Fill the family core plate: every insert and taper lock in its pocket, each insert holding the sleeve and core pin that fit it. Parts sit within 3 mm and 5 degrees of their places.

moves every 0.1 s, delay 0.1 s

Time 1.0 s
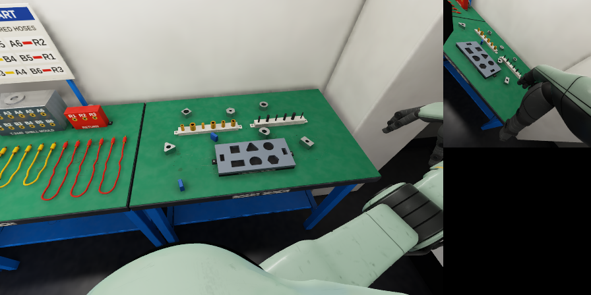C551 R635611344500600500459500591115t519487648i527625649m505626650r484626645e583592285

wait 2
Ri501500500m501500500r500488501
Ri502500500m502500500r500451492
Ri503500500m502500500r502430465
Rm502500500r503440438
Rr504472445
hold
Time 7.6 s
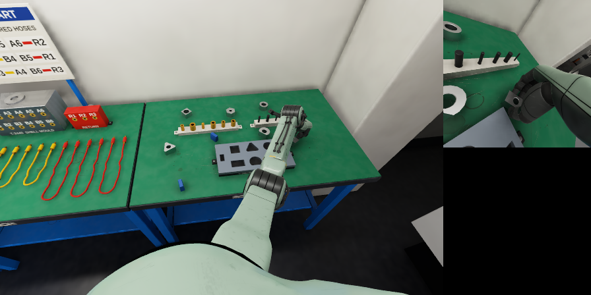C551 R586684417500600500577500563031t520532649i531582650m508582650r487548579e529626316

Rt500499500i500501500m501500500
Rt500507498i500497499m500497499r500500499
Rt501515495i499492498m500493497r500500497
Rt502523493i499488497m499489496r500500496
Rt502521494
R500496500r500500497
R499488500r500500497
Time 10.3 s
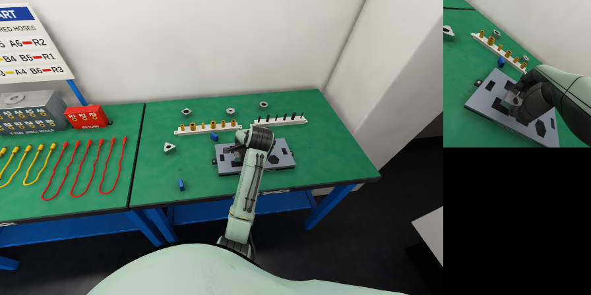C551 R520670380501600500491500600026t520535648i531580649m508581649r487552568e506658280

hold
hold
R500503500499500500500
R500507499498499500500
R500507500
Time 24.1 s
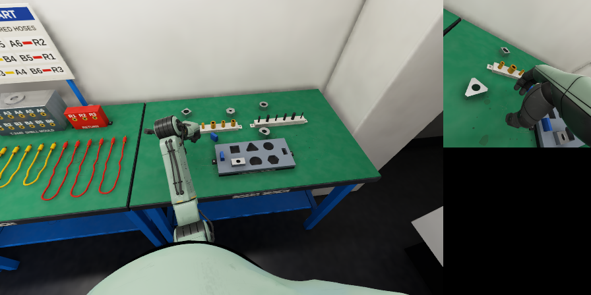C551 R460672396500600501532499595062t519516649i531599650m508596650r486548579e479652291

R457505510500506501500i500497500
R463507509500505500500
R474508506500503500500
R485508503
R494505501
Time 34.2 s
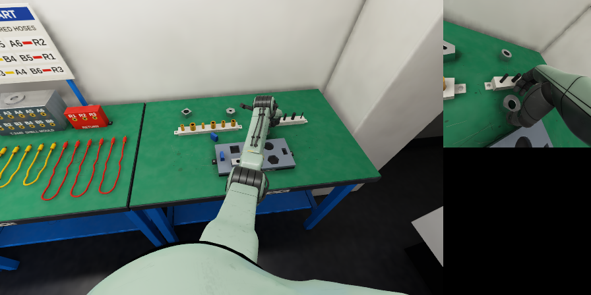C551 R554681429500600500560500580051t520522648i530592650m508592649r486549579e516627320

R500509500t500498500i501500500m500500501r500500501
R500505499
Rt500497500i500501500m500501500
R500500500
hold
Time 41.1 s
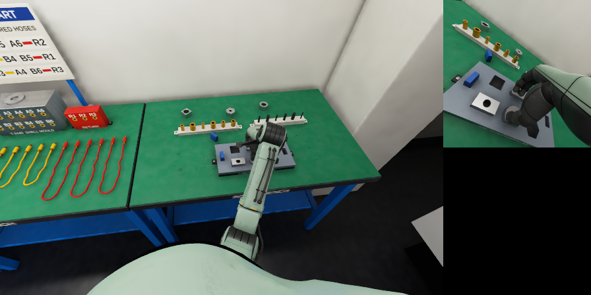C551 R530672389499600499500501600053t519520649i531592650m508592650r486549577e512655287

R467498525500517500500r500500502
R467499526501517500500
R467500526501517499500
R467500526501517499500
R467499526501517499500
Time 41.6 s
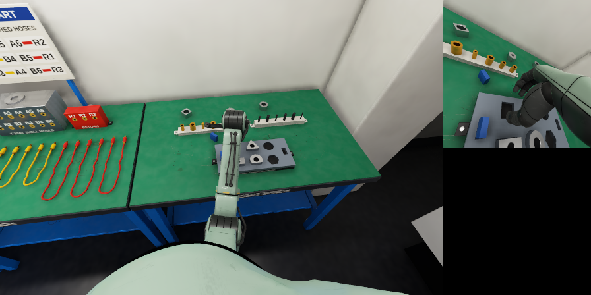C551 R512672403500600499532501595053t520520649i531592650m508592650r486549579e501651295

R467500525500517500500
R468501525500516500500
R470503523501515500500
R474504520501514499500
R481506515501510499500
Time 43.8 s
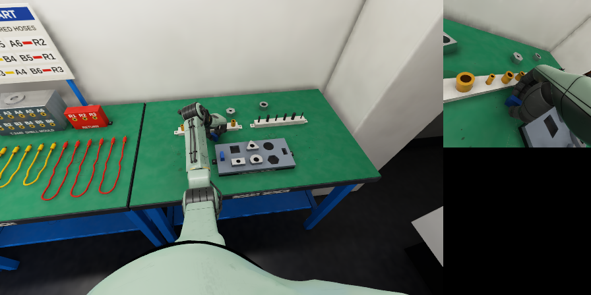C551 R491684421500600500567500575025t519534648i530579650m508578650r486549580e485639311

Rt500504500i500496500m500495500
Rm500495500
Rt500504500i500495500m500494500
Rt500504500i500495500m500499500
Rt500504500i500495500
Rt500500499i501500500m500498499
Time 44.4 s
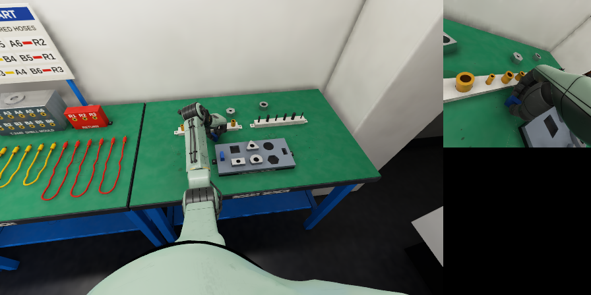C551 R491684421500600500567500575015t519538649i530573650m508573650r486549580e485639311

Rt501506498i500497499m500494498r500500498
Rt501513496i499494498m499492497r500500496
Rt502518495i498492497m499491497
R500498499r500500496
R501490499500501500500t502517495i499492497r500500497
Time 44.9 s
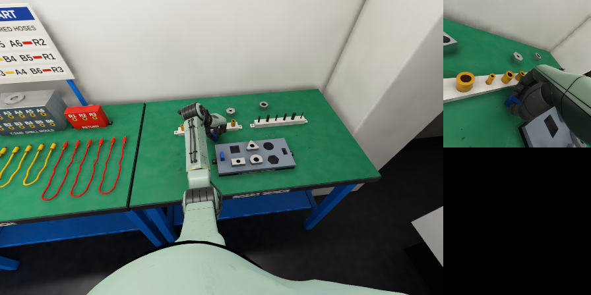C551 R491684421500600500567500575013t520539648i530572650m508571650r486549577e485639311

R505480499500502500500m500491496r500500497
R519472495500505500500r500501497
R534471490500508500500r500501497
R545480486500511500500
R551490485499513500500r500501497
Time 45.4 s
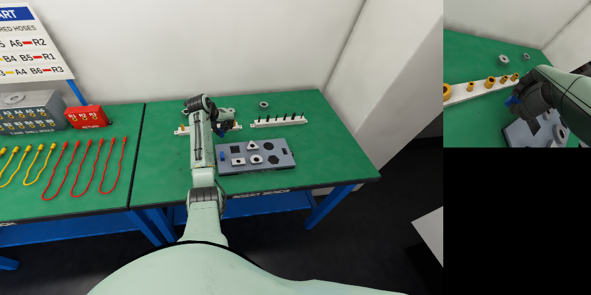C551 R501672418500600501573499568012t520539648i531572650m509571650r486550572e488639311

R553496485499513500500
R553497485500513500500
R553499483500513500500r500501498
R553499483500513499500
R552499484499513499500
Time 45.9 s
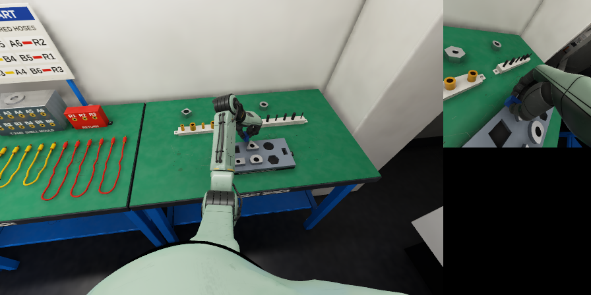C551 R531671409499600501588500547012t520539648i531572650m509571650r486551568e499641309

R552499484499514500500
R552499484500513499500
R552499484500513499500
R549500485500512500500
R543501487500511500500
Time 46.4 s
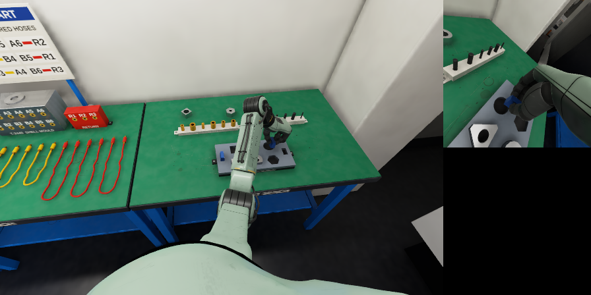C551 R560671400499600500597501524012t520539648i531572650m509571650r486551568e510640309

R531504491500508499500
R519505494500505499500
R509503497
R502500499500501499500
hold
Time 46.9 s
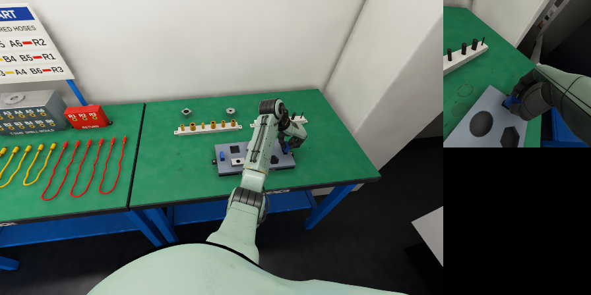C551 R572673396500600500599500513012t520539648i531572650m509571650r486551568e517638309

hold
R501502500499498501500
R502505500499497501500
R502506500499497501500
R501505500
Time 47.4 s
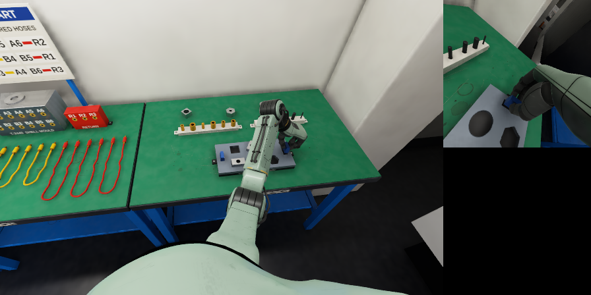C551 R573675396499600499599501515012t520539648i531572650m509571650r486551568e517638309

R500502500
R500500500500500500500
hold
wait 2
R500500500
R499501500
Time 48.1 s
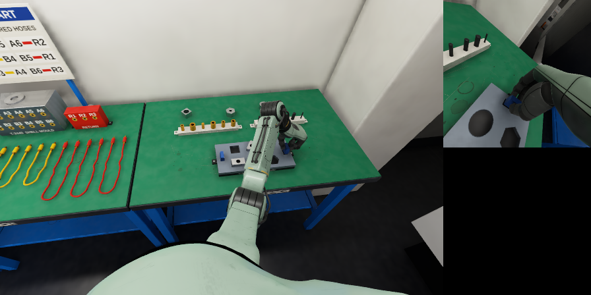C551 R573676396498600498599502516012t520539648i531572650m509571650r486551568e517638309

R499502500
R500503499
R500504499
R500506500
R500507500
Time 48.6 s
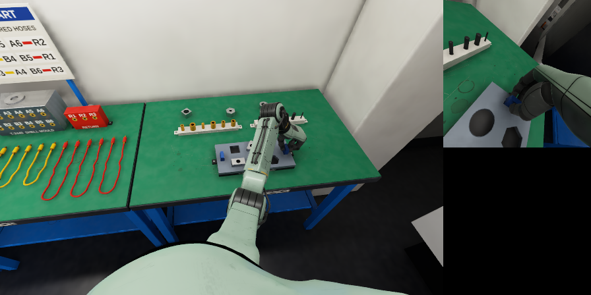C551 R573678396498600498599502516012t520539648i531572650m509571650r486551568e517639308

hold
hold
hold
hold
R500501500t501513496i499494498m499493497
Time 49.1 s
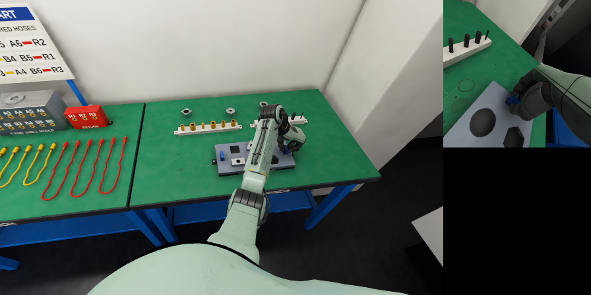C551 R573679396498600498599502516012t520539648i531572650m509571650r486551568e517639308

Rt500504499i500498499m500498499
Rt500499500i500501500m500501500
R500500499
Ri500501500m500501500
R499499499t500499500i500501500m500501500
R499492499501500499500t500497500i500503500m500503500
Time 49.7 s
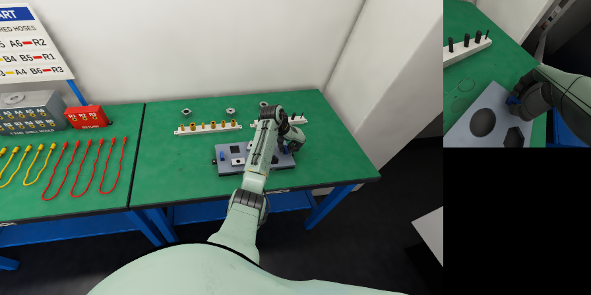C551 R573680396499600498599502516016t520537649i531573650m509572650r486551568e517639308

R500484500t500495500i500505500m500507499r500499503
R500477500501500499500t500496500r500498507
R500473500t500499500m500504500r500497508
R499478500r500498508
R500485500m499500500
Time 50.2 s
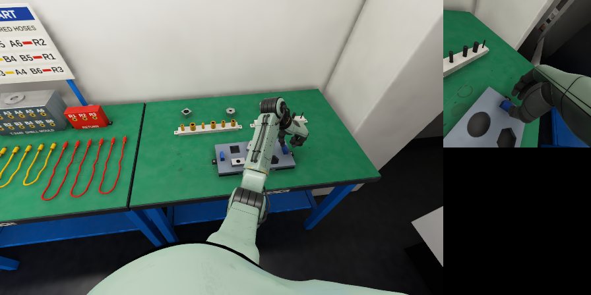C551 R573669396500600500599500516026t520533649i531578650m509579650r486548575e517638309

R500492500r500500503
R500497500
Rr500500501
hold
hold
B502500496
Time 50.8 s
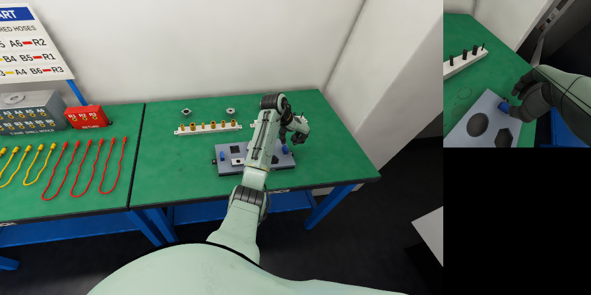C551 R573666396500600500599500516026t520534649i531578650m508579650r486548579e518637310

B504500489
B507500480
B510500473
R501500500 B513500466
R501500500 B515499459
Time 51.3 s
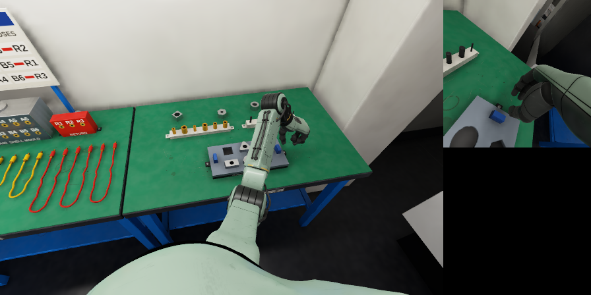C551 R573666396500600500599500516026t520534649i531578650m508579650r486548579e517637309

R501500500 B517499452
B519499448
B521499444
R500500500 B522499440
B523499437
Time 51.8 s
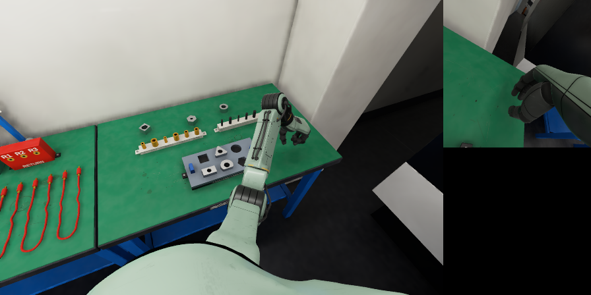C551 R573666396500600500599500516026t520534649i531578650m508579650r486548579e516637309

B524498435
B525498433
R501501500 B525498435
B524498437
B522499440
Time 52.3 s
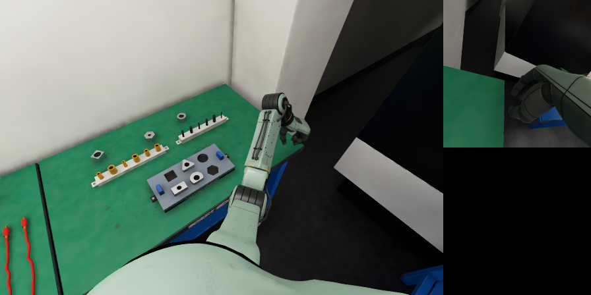C551 R573666396500600500599500516026t520534649i531578650m508579650r486548579e516637309

B521499443
B520499445
B519499449
R499500500 B517499455
B514499461
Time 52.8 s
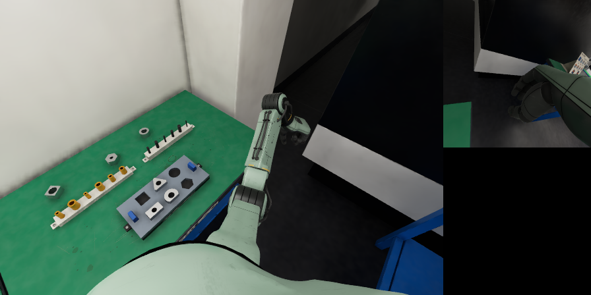C551 R573666396500600500599500516026t520534649i531578650m508579650r486548579e517637309

B512499469
B509499476
R499499500 B506499484
R498499501 B503500491
hold
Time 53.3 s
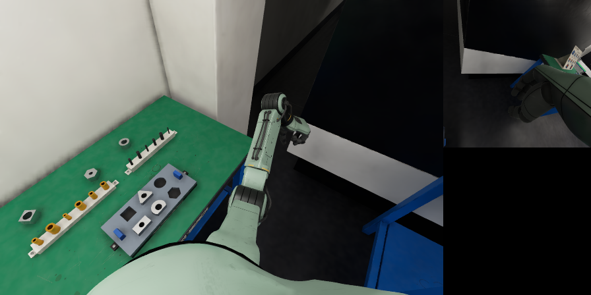C551 R573666396500600500599500516026t520534649i531578650m508579650r486548579e518637309

hold
R500500499
hold
hold
hold
R490500500500497500500t500496500i500504500m500504500
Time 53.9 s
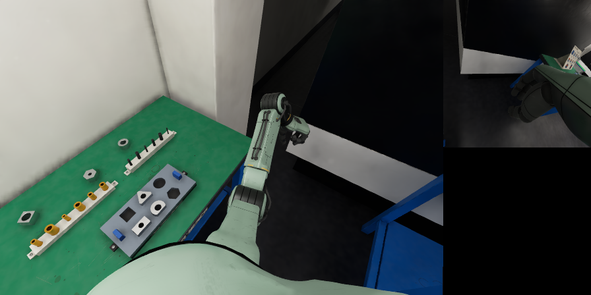C551 R573666396500600500599500516026t520534649i531578650m508579650r486548579e517637310

R477500501500493500500t500492500i500508500m500507500
R463501503500489500500t500489500i500510500m500510500
R452501504500485500500t500489500i500511500m500510500
R446501504500484500500t500491500i500508500m500508500
R445501504500483500500
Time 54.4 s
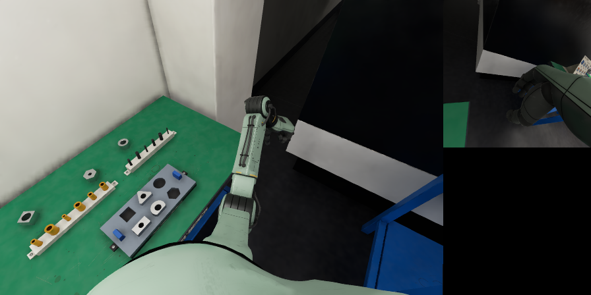C551 R555667397500600500594500535050t520522649i531591650m508591650r486548579e511642306

R445502504500483501500
R445502504500483501500
R445501504500483501500
R445501504500483501500
R445501504500483501500
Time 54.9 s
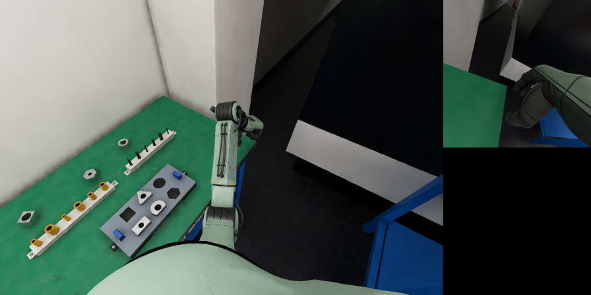C551 R524667400500600500577499564056t520518649i531594650m508594650r486548579e499648300

R446501503500484500500
R445502504499484500500
R445501504500483501500
R445501504500483501500
R446501504500483501500
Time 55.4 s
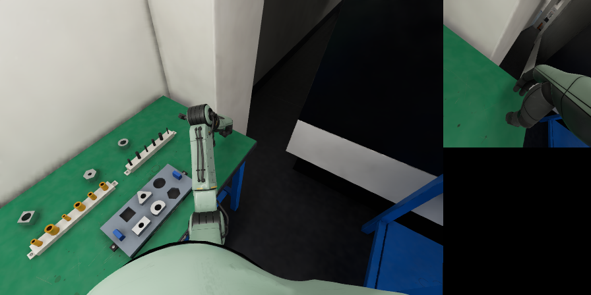C551 R493668402501600500553499585056t520518649i531594650m508594650r486548579e490650298

R445501505500483501500
R445501504500483501500
R445501504500483501500
R446501504500483501500
R446501504500483501500
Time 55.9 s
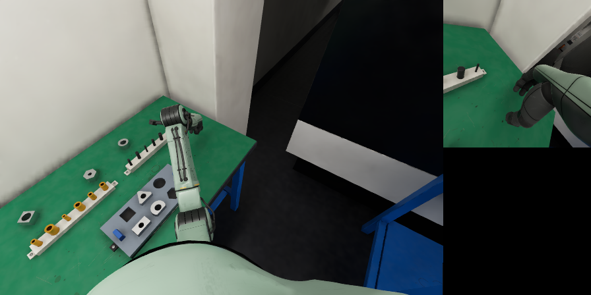C551 R462669404501600500522500597056t520518649i531594650m508594650r486548579e481648298

R446501504501483501500
R445501504501483501500
R445501504500484501500
R445501504500484501500
R446501505500483501500
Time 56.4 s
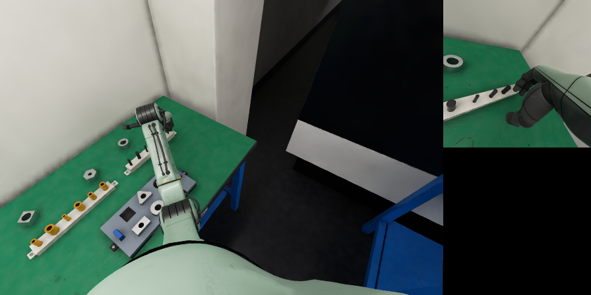C551 R432669406501600500490500600056t520518649i531594650m508594650r486548579e471643302

R446501505500483501500
R446501504501483501500
R446501504501483501500
R447502504500484501500
R450507504500485501500
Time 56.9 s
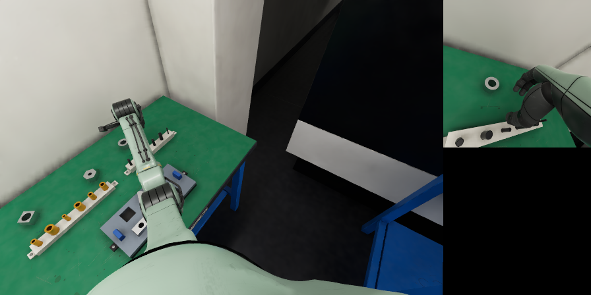C551 R401670408501600500458501591056t520518649i531594650m508594650r486548579e459633309

R457512504501487501500
R471514503501491501500
R485514502501495502500
R495509501
hold
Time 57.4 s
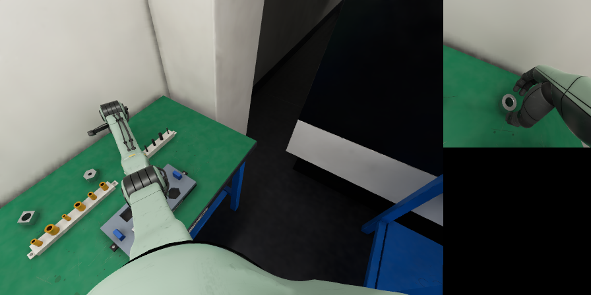C551 R384677409501600500442501582056t520518649i531594650m508594650r486548579e450621314

hold
R502500501500500500500
R501500501
hold
R500501500t500502500i500499500m500499500
R498504500
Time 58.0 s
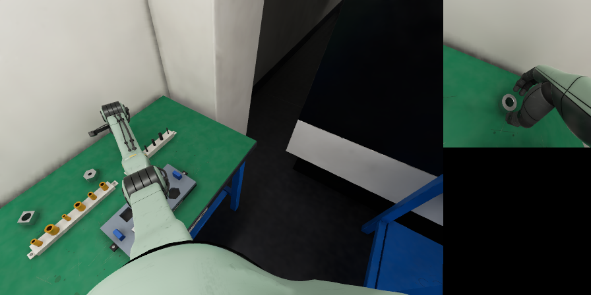C551 R384677410500600500442500582056t520518649i531594650m508594650r486548579e450621314

R496508500
R496511501
R498513501
R499512500
R500509500
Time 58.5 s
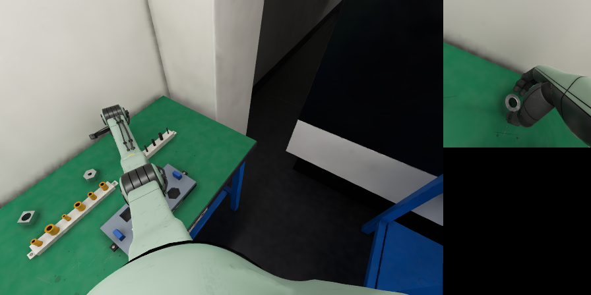C551 R383682410500600500443500582054t520520649i531593650m508593650r486548579e449619315

R500505500
hold
hold
hold
Rt500503500i500497500m500497500
Rt500505500i500495500m500495500
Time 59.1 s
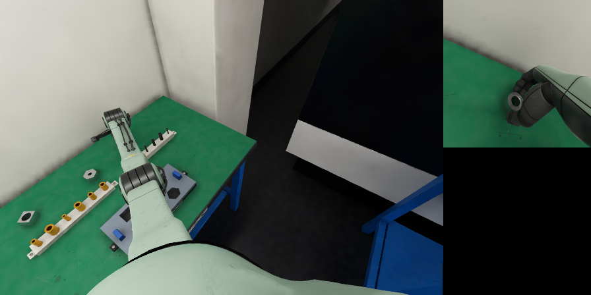C551 R382684410500600500443500582054t520520649i531593650m508593650r486548579e449619315

hold
Rt500504500i500495500m500495500
Rt500504500i500496500m500495500
Ri500495500m500495500
Ri499499500m500499500
Rt500512498i499495499m500496498r500501498
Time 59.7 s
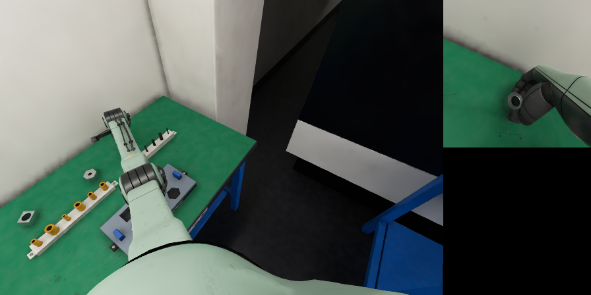C551 R382684410500600500443500582042t520525649i531586650m508586650r486548579e449619315

Rt501521495i499491498m500492497r500500496
Rt502522494i499489497m500490496
R501494500t502523495i499488498m500488497r500500497
R501485499t502522495r500500497
R503476497r500500497
R508471492500501500500i498488497r500501497
